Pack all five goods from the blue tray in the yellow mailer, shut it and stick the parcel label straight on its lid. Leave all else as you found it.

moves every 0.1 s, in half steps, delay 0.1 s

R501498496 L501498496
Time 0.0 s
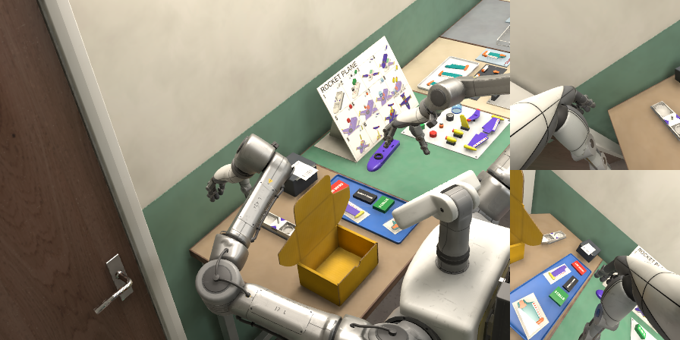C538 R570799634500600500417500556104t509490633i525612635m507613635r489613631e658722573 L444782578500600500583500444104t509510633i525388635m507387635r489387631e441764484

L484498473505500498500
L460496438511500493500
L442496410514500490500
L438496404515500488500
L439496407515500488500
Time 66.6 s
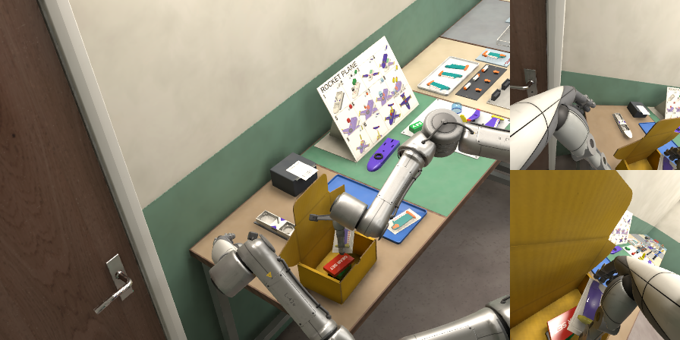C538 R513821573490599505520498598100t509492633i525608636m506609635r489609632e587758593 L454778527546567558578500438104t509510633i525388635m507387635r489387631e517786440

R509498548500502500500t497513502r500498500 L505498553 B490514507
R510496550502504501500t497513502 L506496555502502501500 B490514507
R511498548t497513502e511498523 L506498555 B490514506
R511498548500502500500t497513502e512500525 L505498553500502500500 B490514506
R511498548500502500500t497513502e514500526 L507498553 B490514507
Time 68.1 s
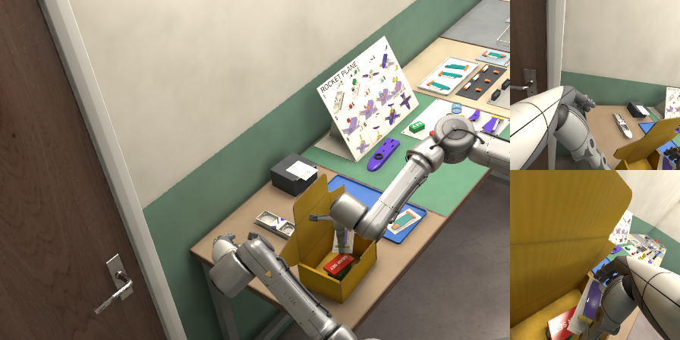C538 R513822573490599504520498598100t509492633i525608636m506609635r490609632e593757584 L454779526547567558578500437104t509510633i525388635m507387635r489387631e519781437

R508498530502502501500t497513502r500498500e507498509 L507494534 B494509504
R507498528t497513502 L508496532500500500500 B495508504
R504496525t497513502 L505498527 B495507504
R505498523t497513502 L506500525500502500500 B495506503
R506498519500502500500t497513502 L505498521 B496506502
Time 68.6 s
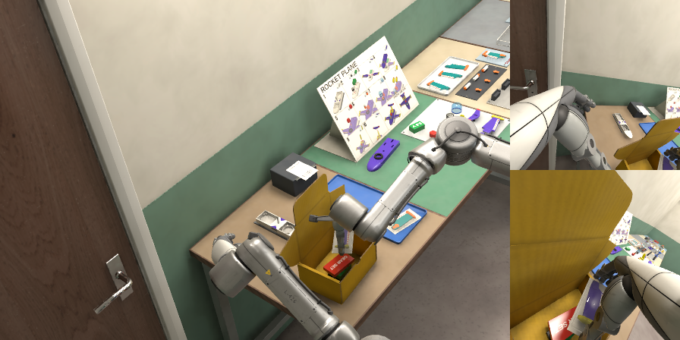C538 R513821573490599505519497598100t509492633i525608636m506609635r489609631e594757581 L454779526547567558578500437104t509510633i525388635m507387635r489387631e521778438

R507498517t497513502r500497501 L506496519 B497505502
R506498513t497513502 L504496514 B497504502
R505498510t497513502 L505498510 B498503502
R504498508t497513502r500498500 L506498508 B499502501
R502498505t497513502 B499501500
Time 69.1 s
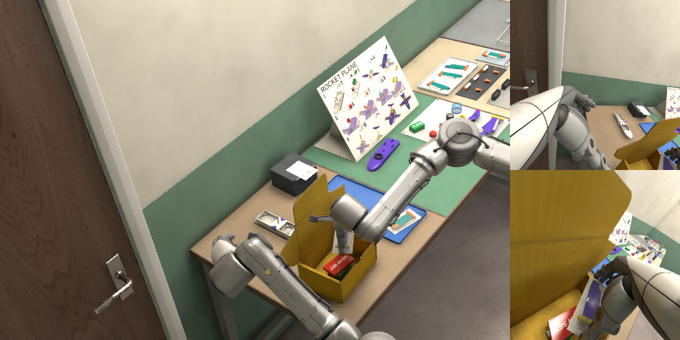C538 R513821573490599505520497598100t509492633i525608636m506609635r489609632e594757580 L454778526546567558578500438104t509510633i525388635m507387635r489387631e521777438

R503500503t497513502 L505498504
Rt497512502
Rt497512502r500497501
Rt497513502
Rt497513502
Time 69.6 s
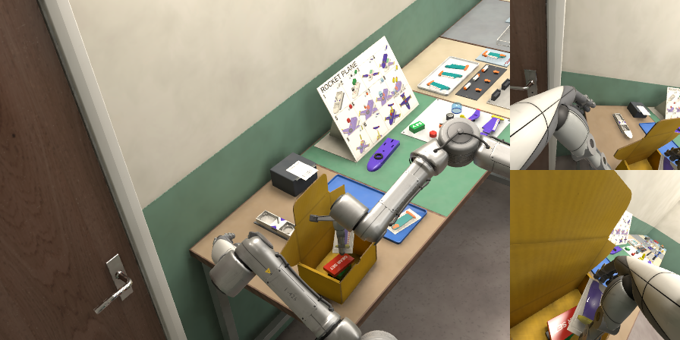C538 R513821573490599505520497598101t509491633i525608636m506608635r489609632e595757580 L454778526546567558578500438104t509510633i525388635m507387635r489387631e522777438

Rt497513502r500498500
Rt497513502r500499500
Rt497513502
Rt497513502r500498500
Rt497513502m500496501
R498500495500502500500t497513502
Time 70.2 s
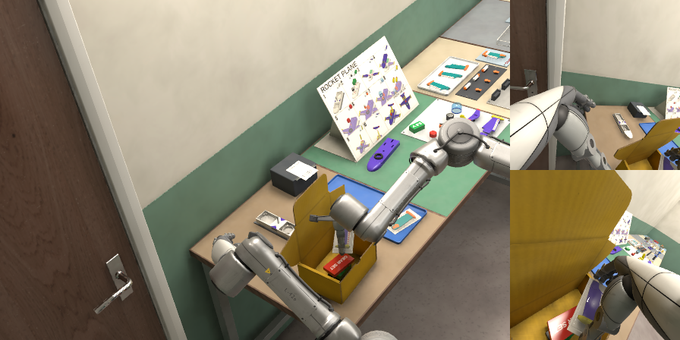C538 R513821573490599505520497598101t509492633i525608636m506608635r489609631e595757580 L454778526546567558578500438104t509510633i525388635m507387635r489387631e522777438

R484504480500508500500t497513502r500497501
R473514469500512500500t497513502
R471534473499510502500t497513502
R480552485499508502500t497513502r500498500
R490564499t497513502
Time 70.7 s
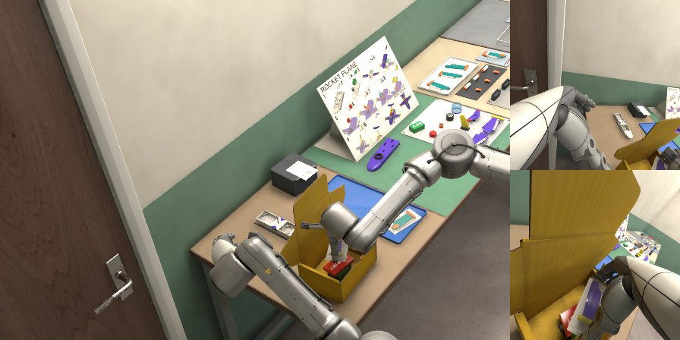C538 R507827568490599505527497596101t509491633i525608636m506608636r489608632e588764571 L453778526546567558578500438104t509510633i525388635m507387635r489387631e522777438

R496564505t497513502
R501548504t497513502e491528489
R501526503t497513502e496516492
R503506499t497513502r500497501
Rt497513502
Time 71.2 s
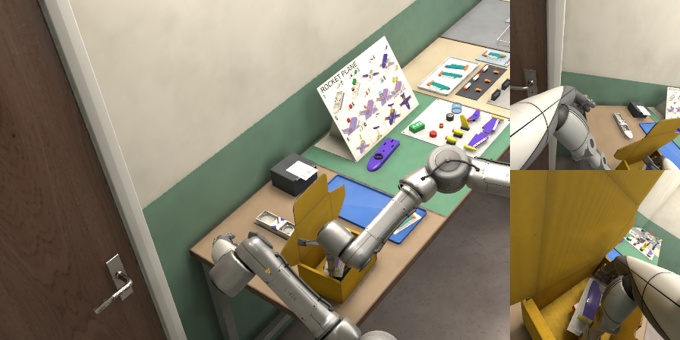C538 R506840568490599506528497596101t509491633i525608636m506608636r489609631e586770569 L454778526546567558578500438104t509510633i525388635m507387635r489387631e522776438

Rt497513502
Rt497513502r500498500
Rt498508501i500496501m500498500r500499500
Rt500502500i500499500m500499500r500499500
Rt500499500i500501500m500501500r500501500
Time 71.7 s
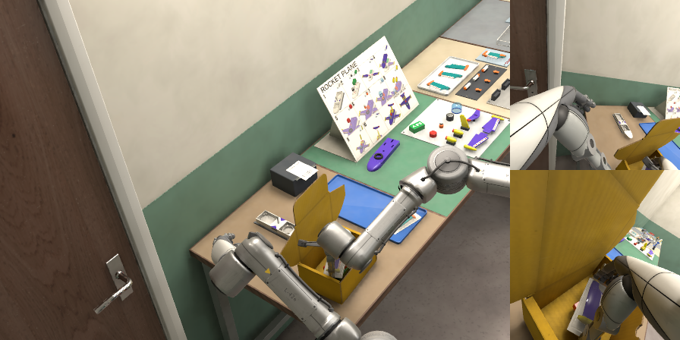C538 R506840568490599506528497596101t509491633i525608636m507609636r489609631e586770569 L454778526546567558578500438104t509510633i525388635m507387635r489387631e522776438

hold
Rt500500501i500501500m500501500r500501500
Rt500500501i500501500m500501500r500501500
Rt500498499i500503499m500504499r500504499
Rt499494497i500507497m500507497r500507498
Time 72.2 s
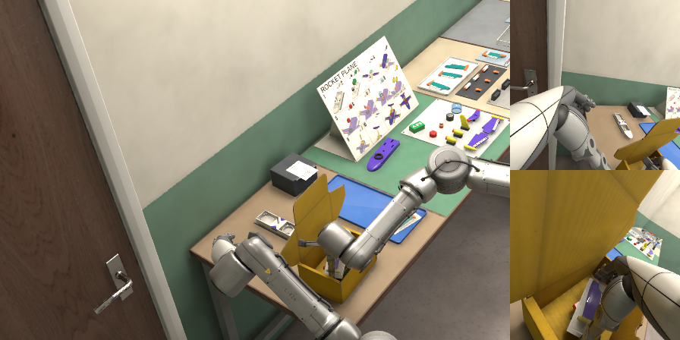C538 R506840568490599506528497596104t509489633i525610635m507610636r489610631e586770569 L454778526546567558578500438104t509510633i525388635m507387635r489387631e522776438

Rt500495497m500507497
Rt500498498m500504498
Rt500501500r500502499
R504494501
R504480499
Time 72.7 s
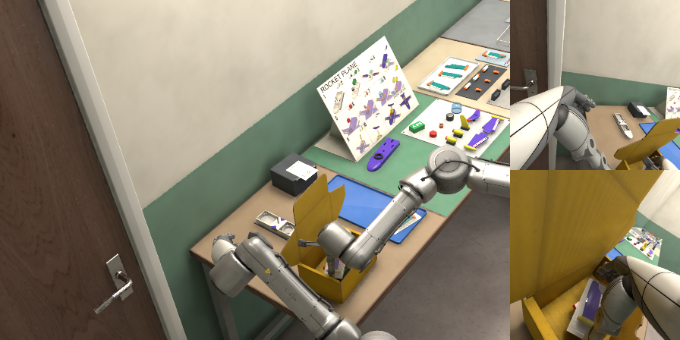C538 R506840568490599506528497596104t508485630i525617632m507617633r489617629e586770570 L454778526546567558578500438104t509510633i525388635m507387635r489387631e522776438

R510440495
R518412496500496500500
R528420504500488500500
R534446512500478500500e532458541
R536472519498468499500
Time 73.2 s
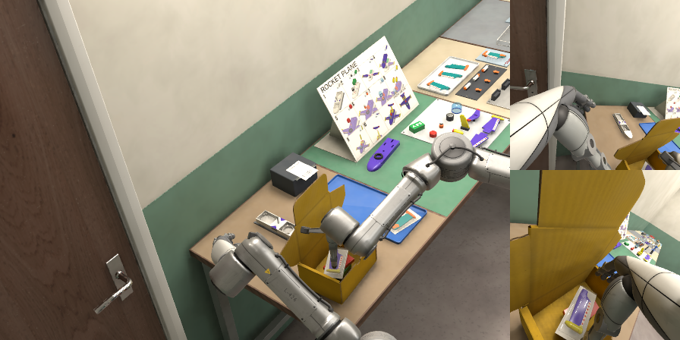C538 R510824568489599505522497598104t508486631i525617632m507617633r489618629e592759577 L454778526546567558578500438104t509510633i525388635m507387635r489387631e522777438

R537488521498464499500
R539496522500462500500
R538496524500462500500
R540496525500462500500
R540498525500462500500e556492551
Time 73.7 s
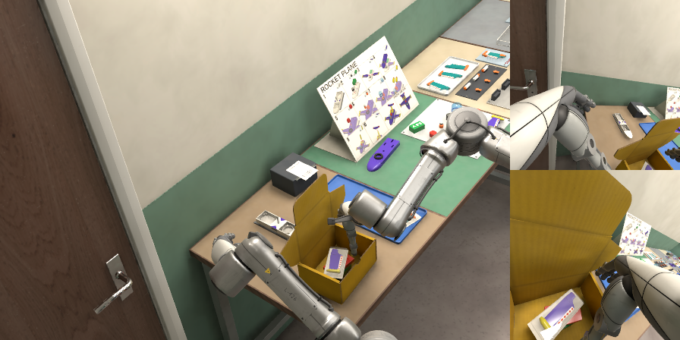C538 R519821573488599501488497599104t508486631i525617632m507617633r489618629e606754593 L454778526546567558578500438104t509510633i525388635m507387635r489387631e522777438

R540498525498462499500
R541496523498462499500
R541498523500462500500
R540498525500462500500
R538498524498462499500
